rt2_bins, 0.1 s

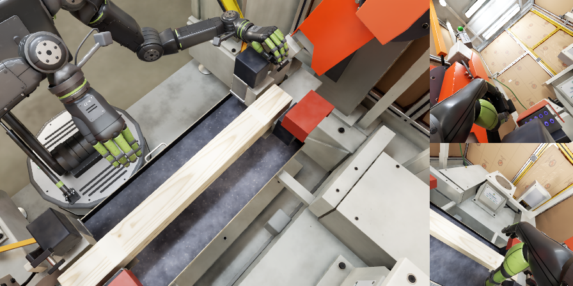R 422 73 916, 0 0 -100, 100 0 0, 96, tips 15 -12 123, 21 106 124, 4 106 125, -13 107 122, -28 104 102. L 461 621 747, 91 -1 -42, -42 0 -91, 12, tips 15 -30 124, 22 -60 126, 5 -54 125, -13 -59 123, -27 -53 109. Camera 764 6 1526, -28 31 -91, 71 70 2

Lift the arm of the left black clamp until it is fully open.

0 129 127 123 128 128 128 0 128 128 128 128 128 128 128 128 128 128 128 128 128 128 128 129 128 128 128 128 128 252 127 137 131 129 122 130 128 125 129 128 125 129 128 127 128
